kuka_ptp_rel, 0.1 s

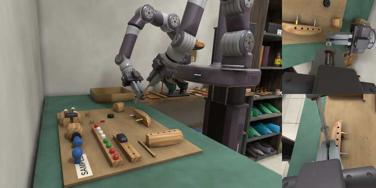R joints -1 36 33 91 61 52 -156, 404 -31 125, -16 69 -70, 97 24 1, 7. L joints 1 11 38 114 86 43 -76, 389 44 199, 18 -68 -71, 0 -72 69, 20. Torso joints 790. Base. Camera 778 733 298, -43 -88 -19, -90 44 3

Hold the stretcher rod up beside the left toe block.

R: GRIP(0.0)
L: GRIP(0.2)
